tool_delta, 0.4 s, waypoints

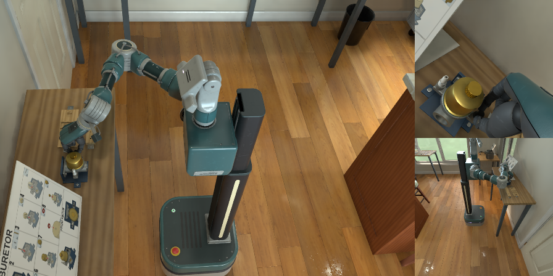R -366 1251 818, 0 100 -1, -96 0 -29, 1, tips 15 35 125, 16 58 125, 7 44 66, -10 41 59, -21 41 53. Base. Camera 2193, 8 81 59, 100 -9 0

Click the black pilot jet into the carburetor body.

R499500510500500500499t502515495i502486495m500500497r499501498l500501498 B500500501
